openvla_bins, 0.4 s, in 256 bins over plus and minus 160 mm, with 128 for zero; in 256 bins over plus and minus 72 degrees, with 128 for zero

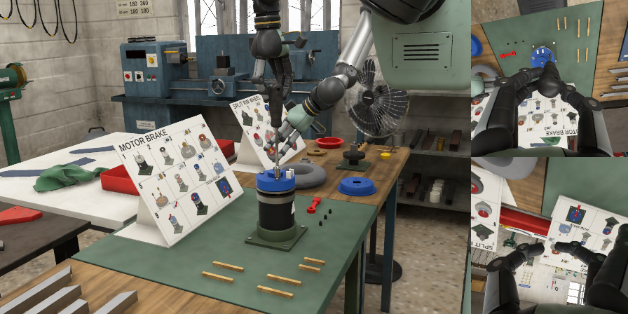R 127 -61 1397, -62 54 57, -25 55 -80, 15, tips 0 -17 129, 23 103 129, 0 15 131, -23 102 130. L 84 -148 1045, 8 96 28, -65 26 -71, 19, tips 0 18 145, 23 -18 146, 0 -18 146, -23 -78 145. Base. Camera 543, -5 -96 -28

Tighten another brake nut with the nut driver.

128 128 128 128 128 128 29 128 128 128 128 128 128 128 128 128 128 128 128 128 130 121 124 41 103 8 128 128 128 128 128 128 128 128 128 128 128 128 128 128 128
